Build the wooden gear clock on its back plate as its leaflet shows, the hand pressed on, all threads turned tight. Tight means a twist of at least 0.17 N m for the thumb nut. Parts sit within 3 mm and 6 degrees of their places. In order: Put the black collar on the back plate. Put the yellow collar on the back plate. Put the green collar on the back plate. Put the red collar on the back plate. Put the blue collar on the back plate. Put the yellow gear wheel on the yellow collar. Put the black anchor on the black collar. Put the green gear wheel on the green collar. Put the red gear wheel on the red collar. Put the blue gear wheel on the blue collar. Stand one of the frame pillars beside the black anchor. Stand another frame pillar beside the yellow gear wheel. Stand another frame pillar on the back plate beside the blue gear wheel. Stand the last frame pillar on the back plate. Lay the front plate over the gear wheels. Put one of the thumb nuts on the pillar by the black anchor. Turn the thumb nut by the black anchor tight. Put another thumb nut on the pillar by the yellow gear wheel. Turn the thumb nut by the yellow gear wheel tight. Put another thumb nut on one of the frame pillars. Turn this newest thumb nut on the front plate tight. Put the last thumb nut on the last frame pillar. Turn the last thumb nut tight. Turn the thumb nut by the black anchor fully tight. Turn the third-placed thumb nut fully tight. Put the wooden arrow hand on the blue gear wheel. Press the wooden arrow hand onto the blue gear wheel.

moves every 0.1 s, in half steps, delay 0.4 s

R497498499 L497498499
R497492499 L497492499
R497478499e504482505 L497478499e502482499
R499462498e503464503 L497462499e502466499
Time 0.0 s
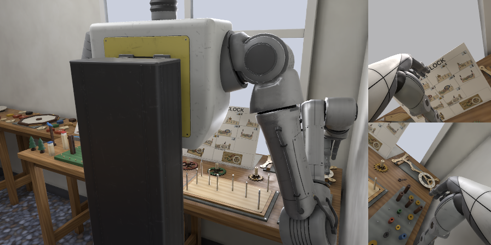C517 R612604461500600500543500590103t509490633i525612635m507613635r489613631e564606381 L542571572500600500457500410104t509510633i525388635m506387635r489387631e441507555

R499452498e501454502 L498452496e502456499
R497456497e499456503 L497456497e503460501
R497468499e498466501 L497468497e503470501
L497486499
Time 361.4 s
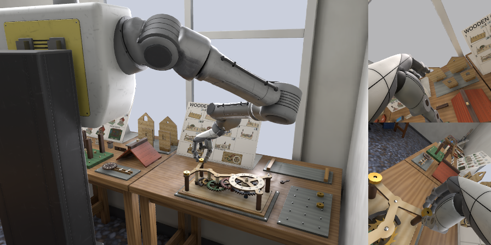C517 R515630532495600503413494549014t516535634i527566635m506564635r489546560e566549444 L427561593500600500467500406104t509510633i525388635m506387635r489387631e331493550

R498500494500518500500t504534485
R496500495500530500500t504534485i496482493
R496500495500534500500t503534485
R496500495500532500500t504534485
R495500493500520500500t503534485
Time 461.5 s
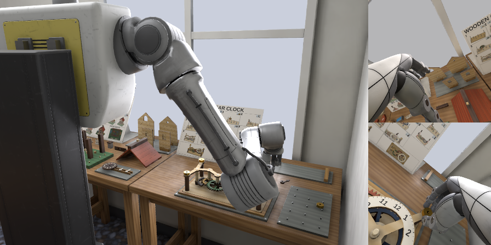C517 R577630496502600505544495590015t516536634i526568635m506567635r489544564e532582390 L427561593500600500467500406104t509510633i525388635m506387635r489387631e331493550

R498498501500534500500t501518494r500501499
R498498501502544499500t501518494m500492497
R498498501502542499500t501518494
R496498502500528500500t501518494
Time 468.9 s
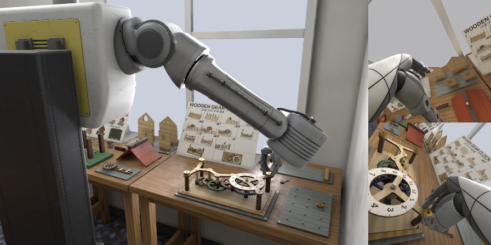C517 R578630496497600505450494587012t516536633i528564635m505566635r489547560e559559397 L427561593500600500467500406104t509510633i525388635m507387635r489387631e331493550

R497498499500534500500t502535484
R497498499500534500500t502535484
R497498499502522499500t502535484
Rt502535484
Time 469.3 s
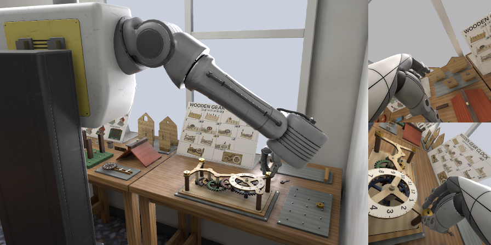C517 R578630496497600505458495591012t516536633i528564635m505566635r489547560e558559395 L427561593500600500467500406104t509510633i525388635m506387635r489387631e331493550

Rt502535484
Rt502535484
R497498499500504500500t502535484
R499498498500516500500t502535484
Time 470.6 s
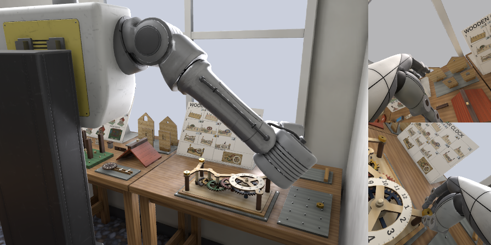C517 R578629496499600506497494600012t516536633i528564635m505566635r489547560e550566388 L427561593500600500467500406104t509510633i525388635m506387635r489387631e331493550

R501498497500528500500t501535484
R499498498500534500500t501535484
R499498498500534500500t500535484
R501498497500524500500t500535484m501481490
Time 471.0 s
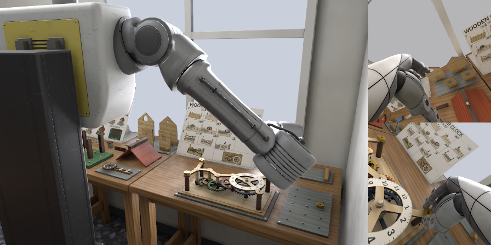C517 R577629496500600505498495600013t516536633i526564635m505566635r489547560e548568388 L427561593500600500467500406104t509510633i525388635m506387635r489387631e331493550

Rt500535484m501480490
Rt500534484i496482492
Rt500534484
R505500496501502497500t499534484
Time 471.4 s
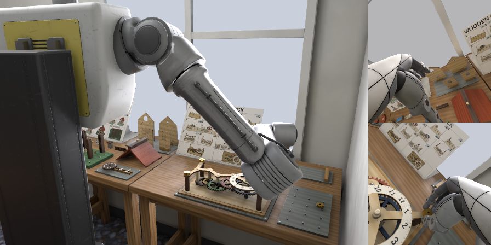C517 R577629496500600505519495598013t516536633i526563635m505567635r489547560e541575388 L427561593500600500467500406104t509510633i525388635m506387635r489387631e331493550

R505500496499514498500t499534484
R505498496500526500500t499534484
R507498495500532500500t499533485
R507498495499532498500t499533485i498484493m500478489
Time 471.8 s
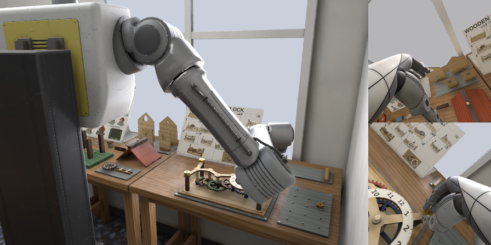C517 R577629497500600505522495597012t516536633i525563635m505567635r489547560e540576388 L426561593500600500467500406104t509510633i525388635m506387635r489387631e331493550

R508498494499522498500t498533485
Rt498533485
Rt498533485m500477488
Rt498533485i496487494
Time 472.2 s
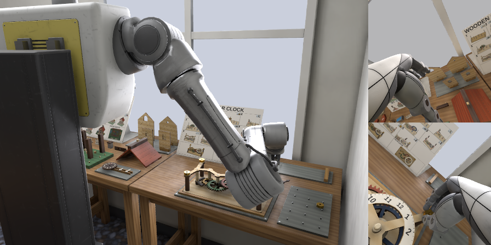C517 R577629497501600506538494592011t516537633i525562634m506568636r489547560e532583390 L426561593500600500467500406104t509510633i525388635m506387635r489387631e331493550

Rt498525490i497490496m499482492
R506498493t499509497i498497499m495491497
Rt500500499i500501500m495499500
Rt500499500m497499500
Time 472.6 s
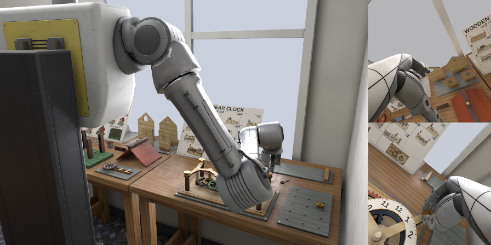C517 R577629497502600505544494590011t516537633i527560634m510569636r489547560e530584391 L426561593500600500467500406104t509510633i525388635m506387635r489387631e331493550

Rm498500500
Rt500499500i499500499m499500499
Rt500498500i499501499m499502499
Rt499493500i499507499m500506499r500499503
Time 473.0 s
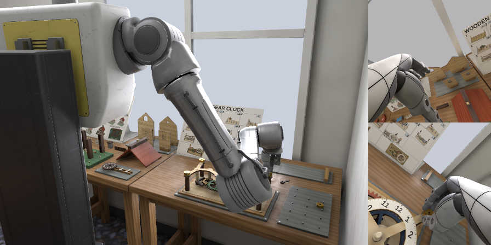C517 R577629497502600505544494589015t516535633i528562635m507571636r489547560e530584391 L426561593500600500467500406104t509510633i525388635m506387635r489387631e331493550

Rt498490501i498510500m500507500r500498506
Rt499492501i498511500m500504500r500497507
R499498498500500500500t499497501i498506501m501500500r500498507
Ri499501501r500499505
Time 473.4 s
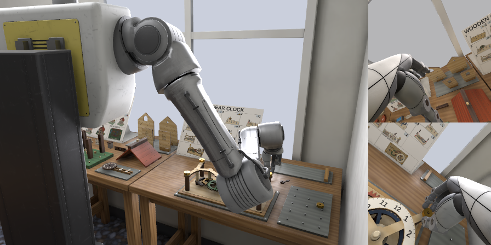C517 R578629496502600505545494589019t516533633i528567635m506572636r489547561e530584391 L427561593500600500467500406104t509510633i525388635m506387635r489387631e331493550

Rm500499500
hold
R497498499r500500501
hold
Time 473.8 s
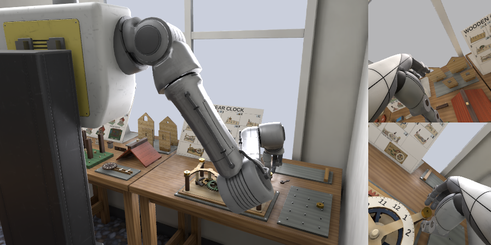C517 R578629496502600505545494589035t514525634i525577635m507576636r489543570e530584391 L427561593500600500467500406104t509510633i525388635m506387635r489387631e331493550

hold
R499476498
R503456497500502500500e510494504
R525450483498516501500
R551462466497534503500
R575478451495550504500
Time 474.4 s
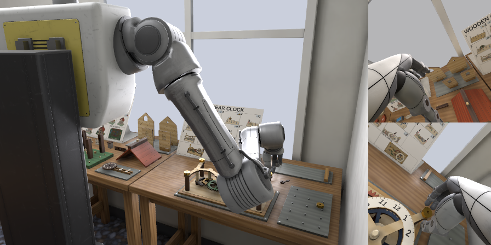C517 R578629496502600505545495589034t514526634i525576636m506576636r489543571e530584391 L427561593500600500467500406104t509510633i525388635m506387635r489387631e331493550

R591492443493558505500
R598498438493562505500
R598500438494564502500
R596500438497564499500
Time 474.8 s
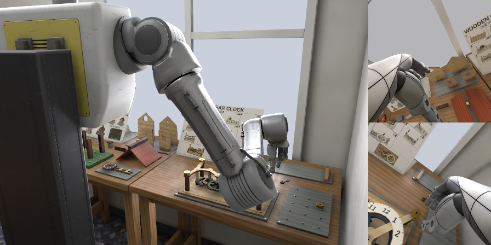C517 R585621492501600504558496581034t514526634i525576636m506576636r489543571e531584392 L427561593500600500467500406104t509510633i525388635m506387635r489387631e331493550

R590504441499562498500
R568524454499560498500
R543544469497556499500
R520552485497544499500
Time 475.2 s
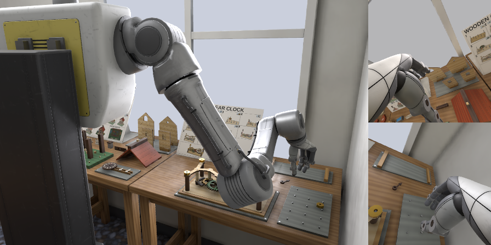C517 R607620478499600501590501544034t514526634i525576636m506576636r489543571e531585398 L427561593500600500467500406104t509510633i525388635m506387635r489387631e331493550

R507544495499530498500
R497526499498516496500
hold
hold
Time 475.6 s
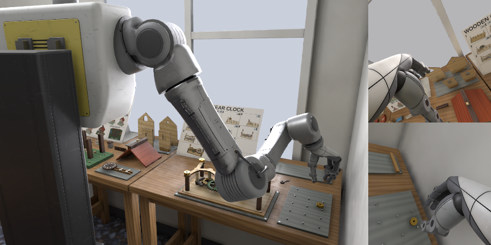C517 R618626472498600501599502511034t514526634i525576636m506576636r489543571e529588408 L427561593500600500467500406104t509510633i525388635m506387635r489387631e331493550

R497498499500500500500
R499502498
R500520500
R500540500
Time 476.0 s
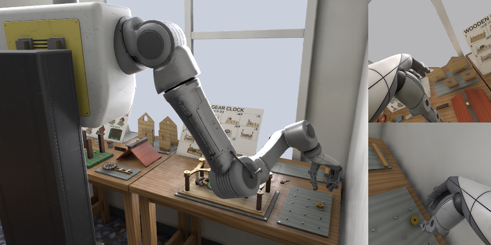C517 R618631471500600500600500501034t514526634i525576636m506576636r489543571e528590411 L427561593500600500467500406104t509510633i525388635m506387635r489387631e331493550

R498556501
R497558499
R497548499
R497536499e500500506
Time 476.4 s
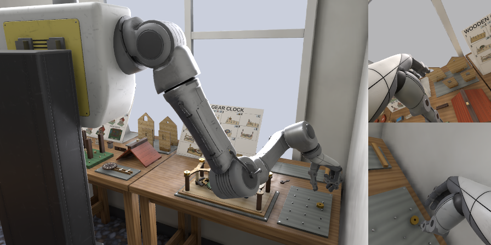C517 R618634472499600500600501501034t514526634i525576636m506576636r489543571e527590412 L427561593500600500467500406104t509510633i525388635m506387635r489387631e331493550

R499528498
R499522498
R497512499
hold
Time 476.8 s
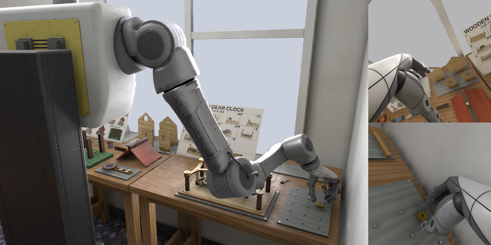C517 R618645472499600500600501501034t514526634i525576636m506576636r489543571e526591413 L427561593500600500467500406104t509510633i525388635m507387635r489387631e331493550

hold
Rt500502500i500498500m500498500
Rt501506500i500494500m500495500
Rm500495500
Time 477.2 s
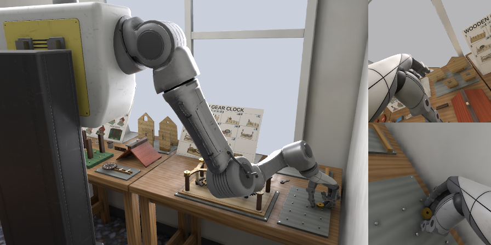C517 R618649472500600500600500501034t514526634i525576636m506576636r489543571e526591414 L427561593500600500467500406104t509510633i525388635m506387635r489387631e331493550

Rt501505500i500494500m500494500
Rt501504500i500494500m500494500
Rt501504500i500494500m500494500
Rt500500499i500499500m500494500
Rt500500499m500494499
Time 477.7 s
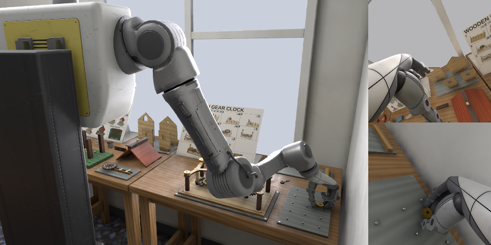C517 R618649472500600500600500501024t515531634i525571636m506571636r489543571e526591414 L427561593500600500467500406104t509510633i525388635m506387635r489387631e331493550

Rt501506499i500495499m500498499
Rt501514497i499492498m500497498r500500497
Rt502516497i499492498m500497498
R499488498t501515496m500496498r500500497
